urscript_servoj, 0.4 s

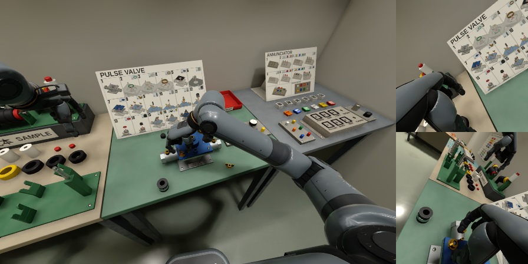R joints 40 39 -38 124 67 -79 -4, 470 9 109, 0 0 -100, 24 97 0, 19, tips 17 22 124, 26 72 124, 6 43 71, -13 40 63. L joints 69 106 -57 113 -96 66 -134, 521 327 235, 0 0 -100, -97 -26 0, 46, tips 17 -4 124, 27 -89 125, 6 -44 75, -13 -40 66. Torso joints 628. Base. Head -8 45. Camera 131 -11 535, 70 -10 -71, -14 -99 0
servoj([0.6955, 0.6764, -0.6594, 2.1712, 1.1700, -1.3871, -0.0725]) # right
rq_move(204) # right
set_thumb([0.017, 0.022, 0.124]) # right
set_index([0.026, 0.072, 0.124]) # right
set_middle([0.006, 0.043, 0.071]) # right
set_ring([-0.013, 0.040, 0.063]) # right
servoj([1.2099, 1.8575, -1.0009, 1.9780, -1.6669, 1.1567, -2.3369]) # left
rq_move(132) # left
set_thumb([0.017, -0.004, 0.124]) # left
set_index([0.027, -0.089, 0.125]) # left
set_middle([0.006, -0.044, 0.075]) # left
set_ring([-0.013, -0.040, 0.066]) # left
set_torso([0.628])
set_base([0.000, 0.000, 0.0000])
set_head([-0.1387, 0.7848])

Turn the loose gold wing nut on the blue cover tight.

servoj([0.6756, 0.6796, -0.6812, 2.2147, 1.0716, -1.3800, 0.0445]) # right
rq_move(205) # right
set_index([0.026, 0.071, 0.125]) # right
set_middle([0.006, 0.044, 0.074]) # right
set_ring([-0.013, 0.040, 0.066]) # right
set_thumb([0.017, -0.003, 0.124]) # left
set_index([0.028, -0.089, 0.125]) # left
set_base([0.000, 0.000, 0.0005])
set_head([-0.1399, 0.7848])
